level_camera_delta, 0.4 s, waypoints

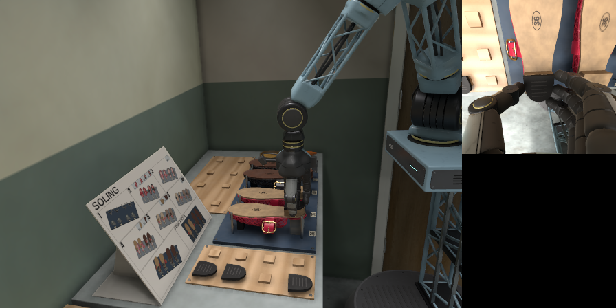R 164 498 938, 4 100 4, 31 -5 95, 54, tips 0 -39 176, 30 37 178, 0 38 179, -30 26 176. Camera 604, -2 33 94, 100 6 0

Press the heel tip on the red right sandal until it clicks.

R500500500500500500507t500497500i500503500m500503499r500514502
